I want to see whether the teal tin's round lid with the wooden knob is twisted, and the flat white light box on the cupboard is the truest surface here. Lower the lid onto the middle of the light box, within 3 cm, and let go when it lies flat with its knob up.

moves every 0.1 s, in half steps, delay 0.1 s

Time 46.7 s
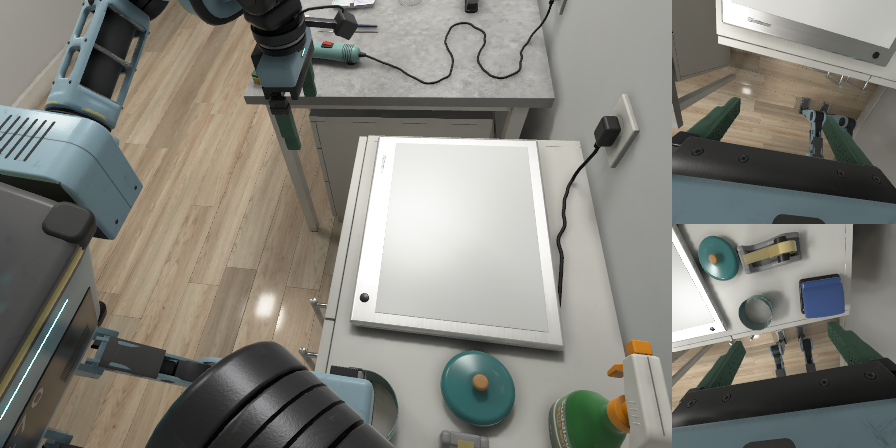C555 R488599250500600500481500402110e433559200 L474608372500600500480500402110e415567419

hold
L506502491499502498500
L514504477497506495500
L524508460495510492500
L532510446492512488500
L541512431491514487500
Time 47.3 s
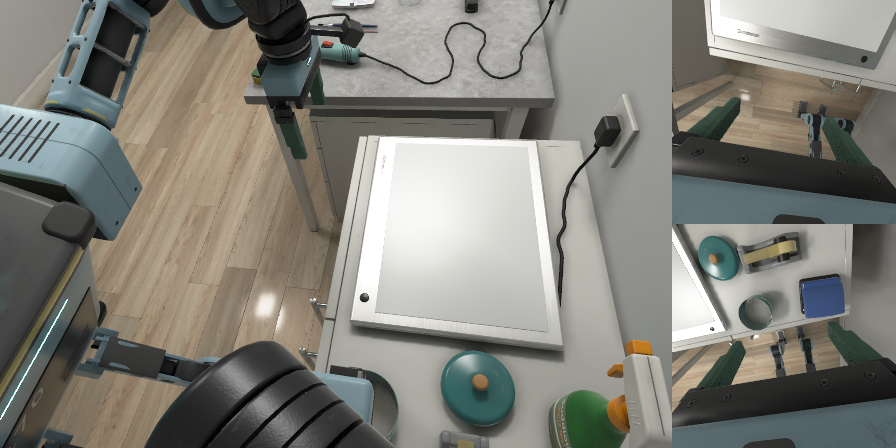C555 R488599250500600500481500402110e433559200 L479609365505600496474497404110e418564416

L548514419489518483492
L553516413488520482500
L556518409487520480487
L556520409485520481500
L554520410485520481492
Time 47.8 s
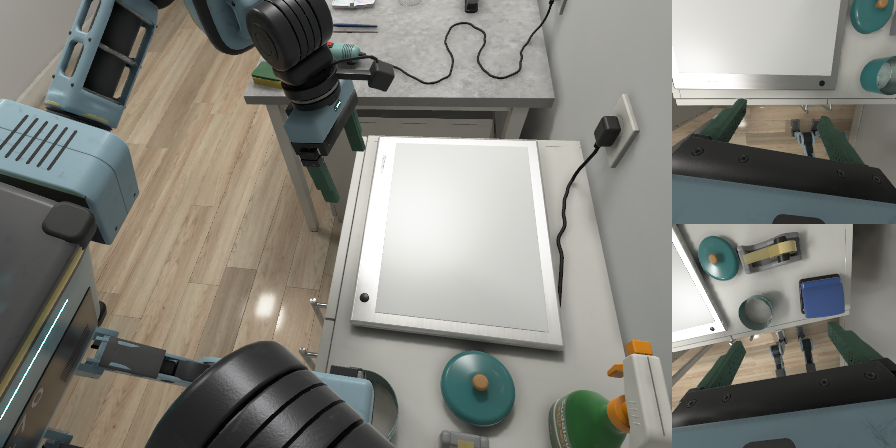C555 R488599250500600500481500402110e433559200 L493614342519597484457493410095e429557405

L554520410487520480500
L553522409487520480493
L551524410487520480500
L552524411487520480493
L552526411485520481500
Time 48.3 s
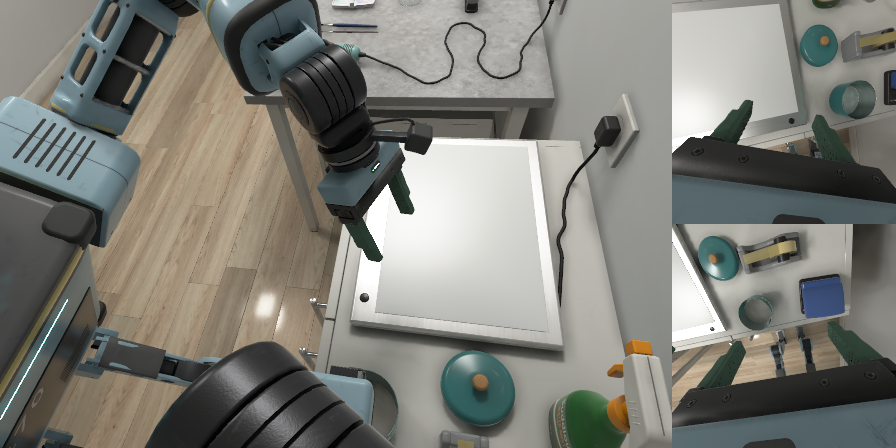C555 R488599250500600500481500402110e433559200 L507620318530590469440493420073e442557393

L551528413485520481492
L550532415487520480500e551536460
L550534415487520480493e554554465
L548538416487520480500e553560464
L546542420487520480500e550566463
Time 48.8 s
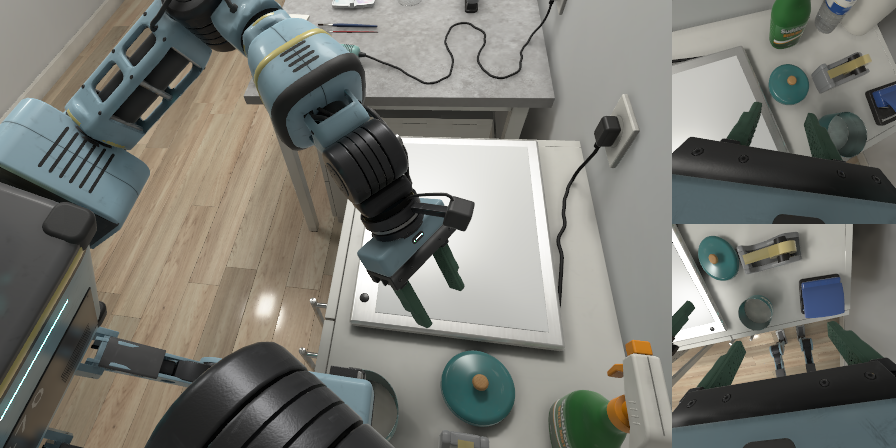C555 R488599250500600500481500402110e433559200 L521629295538580452425496434058e456567382

L539544432488518482500e540560467
L532540446489514486500e533562474
L523532462492510488500e522550483
L515528476496504493497e515534486
L509516487498502497497
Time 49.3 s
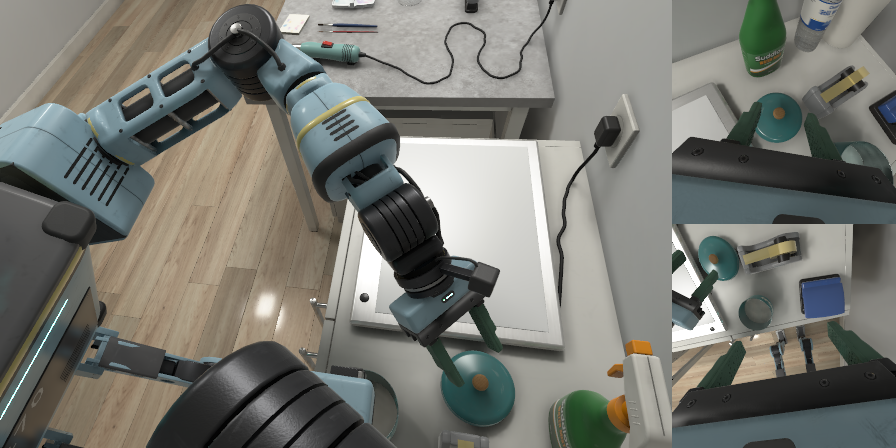C555 R488599250500600500481500402110e433559200 L528639281540571442418500443055e464581375

hold
L500500500
hold
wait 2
L504512495
L509522492
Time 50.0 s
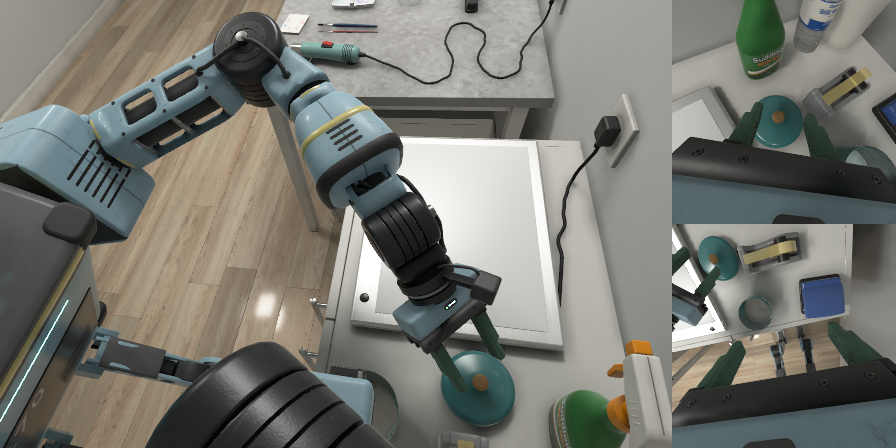C555 R488599250500600500481500402110e433560200 L529640281540571442418500443055e465582374

L511534491
L511538491e510526486
L507536493e509532492
L505528497500500500489e505530497
L500522500
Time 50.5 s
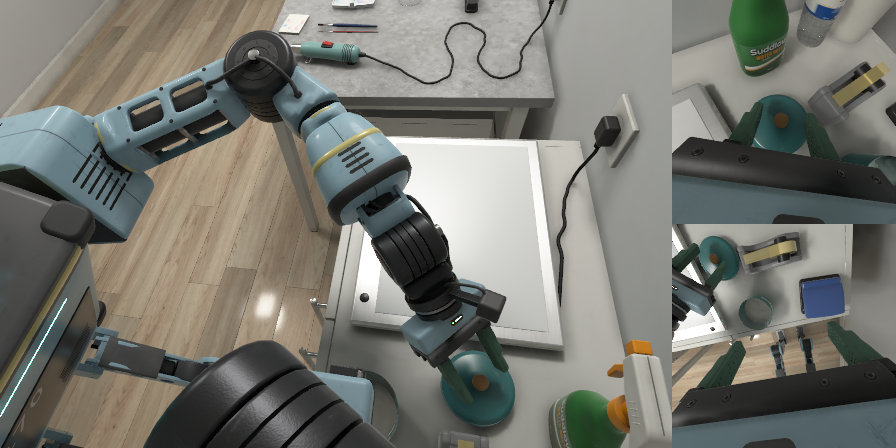C555 R488599250500600500481500402110e433560200 L531648279540571442418500443055e467589371

L500510500
L500506500
hold
hold
L500498500500500500460
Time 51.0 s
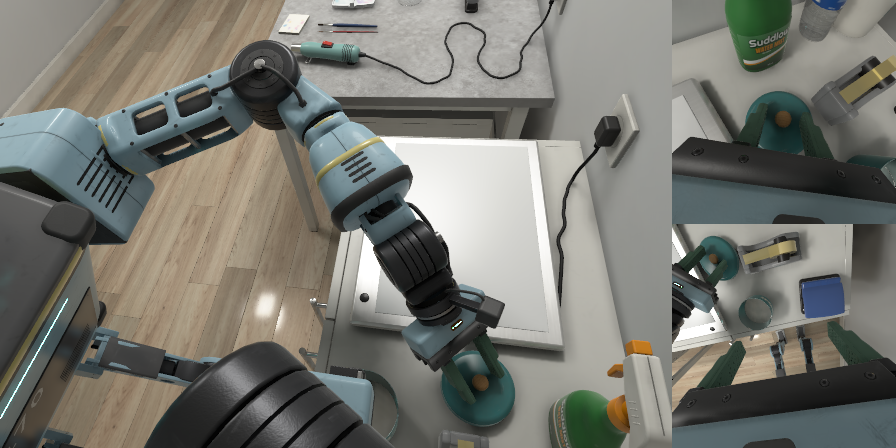C555 R488599250500600500481500402110e433559200 L531651279540571442418500443044e467590371

L500498500500500500460
L500500500500500500464
hold
hold
hold
L500490500
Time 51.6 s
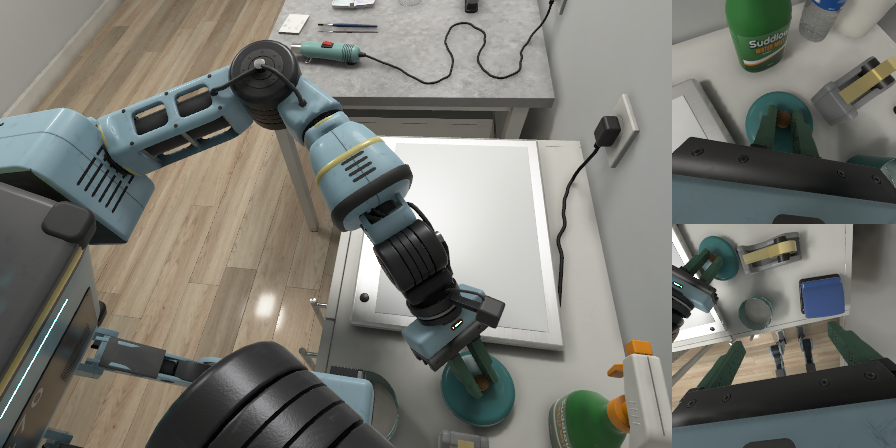C555 R488599250500600500481500402110e433559200 L531651279540571442418500443020e467590371

L500476500
L500458504
L501448509
L503452515
L502466518
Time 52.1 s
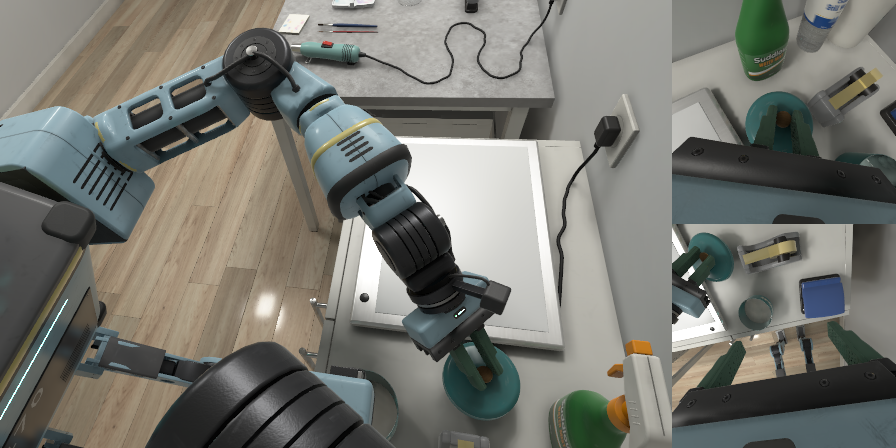C555 R488599250500600500481500402110e433559200 L531641281540571442418500443020e466586374

L500480512
L500492504
hold
hold
L503498519
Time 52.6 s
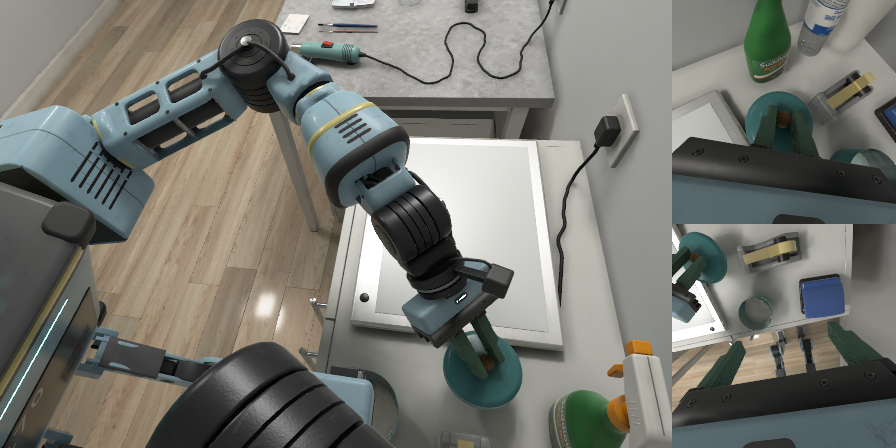C555 R488599250500600500481500402110e433559200 L531638282540571442417500443020e465585375

L505496542
L505494563
L507494577
L509494592e468518566
L510494601500498500500e467522564
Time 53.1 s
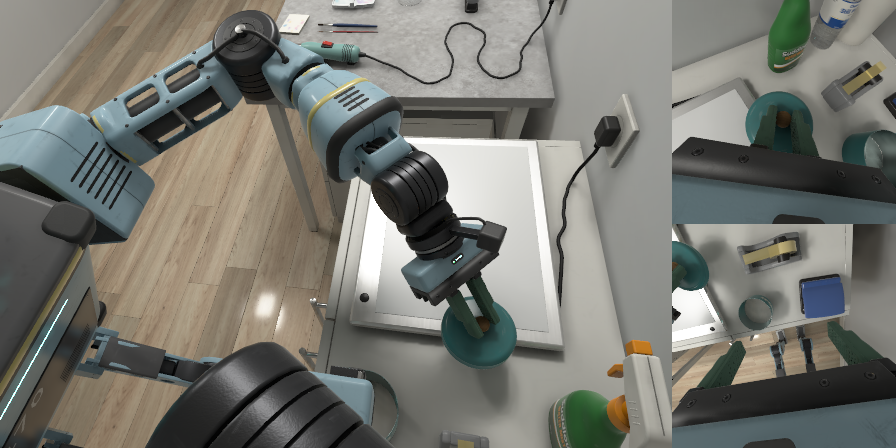C555 R488599250500600500481500402110e433559200 L533637299540571442417500444020e460587388

L511496605
L509498603
L509502603
L509506603
L509510599
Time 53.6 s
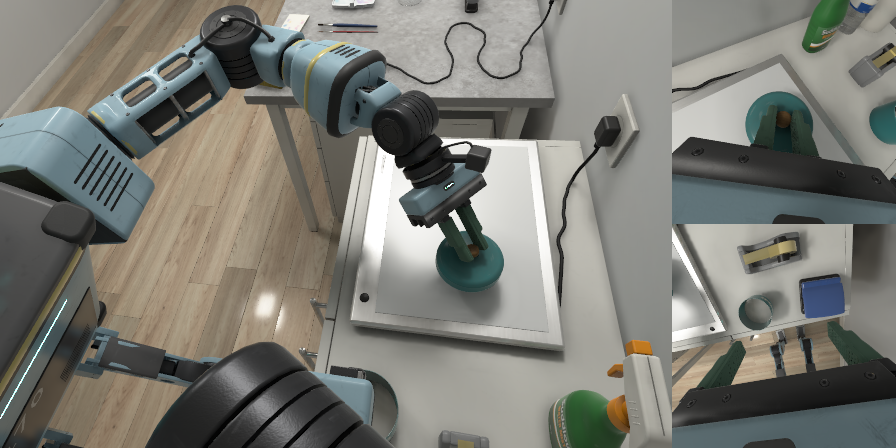C555 R488599250500600500481500402110e433559200 L535637327540571442418500443020e450592402

L509514592
L508520576
L507524562
L505528544
L502530529
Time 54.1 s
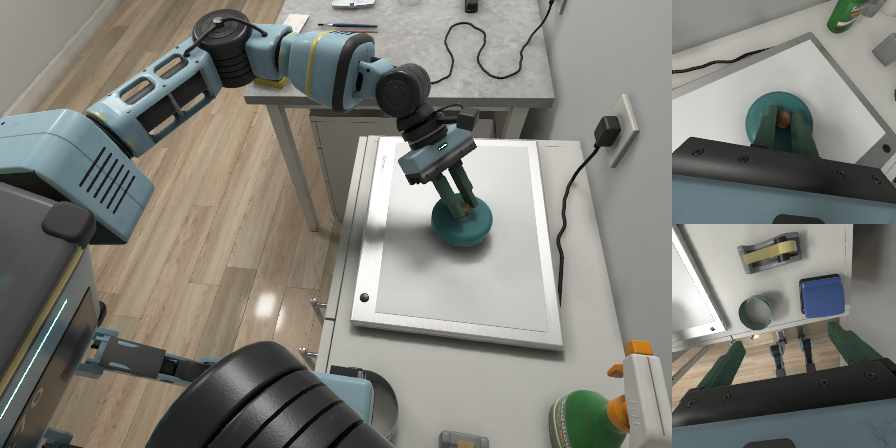C555 R488599250500600500481500402110e433559200 L537642347540570442418500443020e444596408

L501522513
L500516504
hold
hold
hold
L500506500501500502526
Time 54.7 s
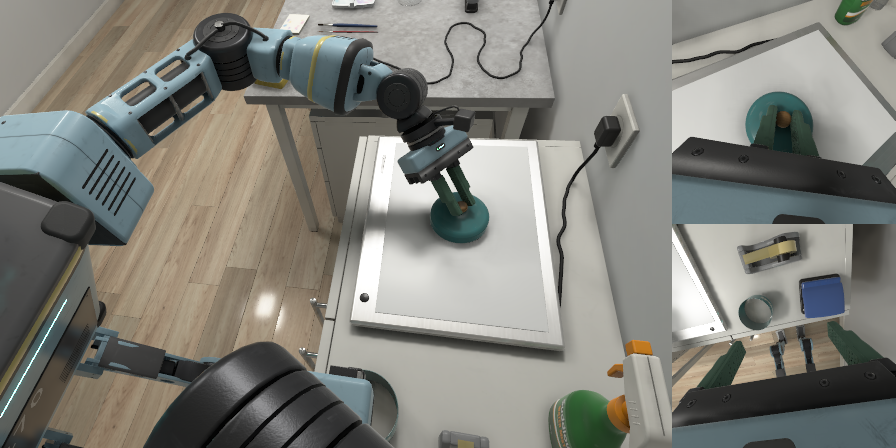C555 R488599250500600500481500402110e433559200 L538645348541570441418500443020e444597408

hold
hold
hold
hold
hold
L500490500500500500514
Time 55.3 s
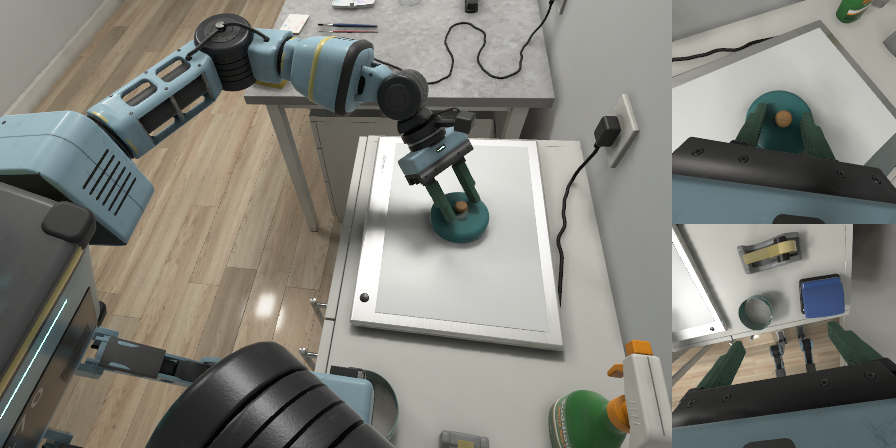C555 R488599250500600500481500402110e433559200 L538646348540571442418500443046e444598408

L498474501
L496456505500500500527
L494440509
L491434515500500500519
L489434519
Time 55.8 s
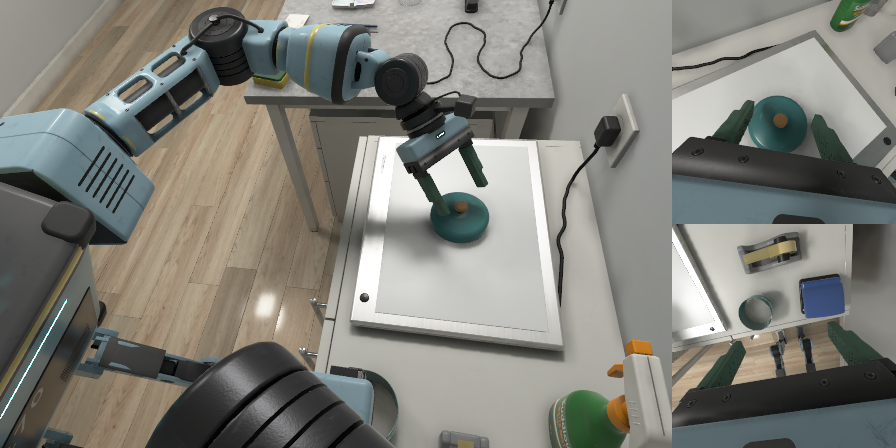C555 R488599250500600500481500402110e433559200 L536635350540571442418500443083e442593410

L486444519500500500520
L488454518
L491470513
L497486507
hold
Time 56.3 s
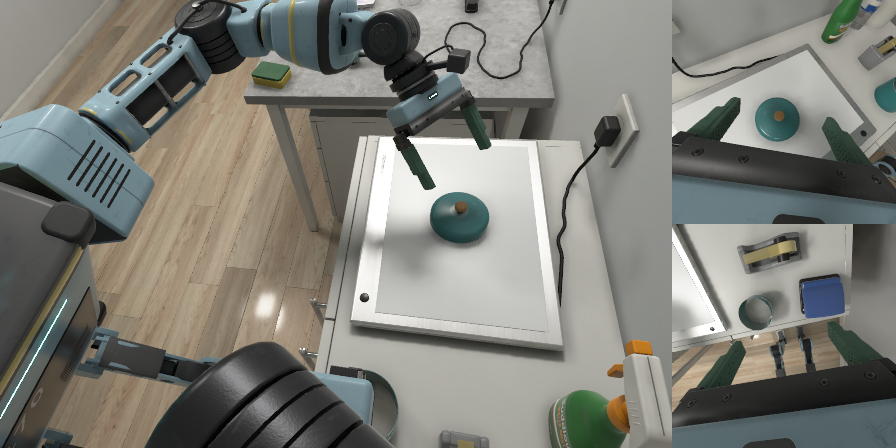C555 R488599250500600500481500402110e433559200 L533623354540571442418500443110e439590412

hold
hold
hold
hold
hold
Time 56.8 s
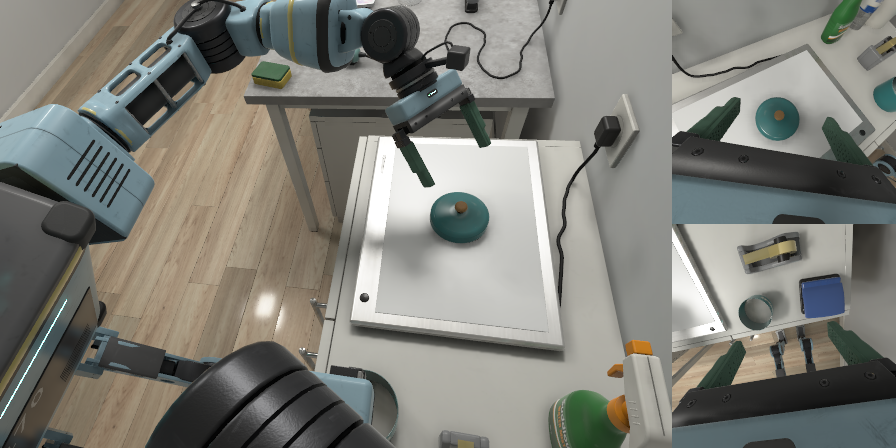C555 R488599250500600500481500402110e433559200 L533623354540571442418500443110e439590412

hold
hold
hold
hold
hold
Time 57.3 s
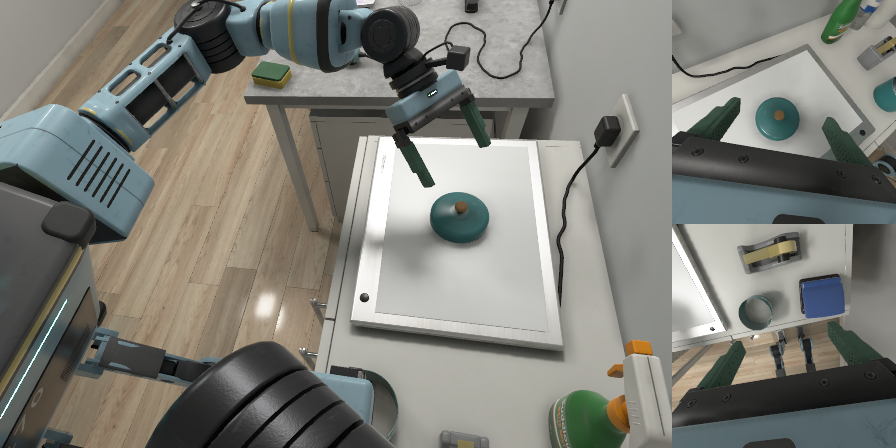C555 R488599250500600500481500402110e433559200 L533623354540571442418500443110e439590412

done
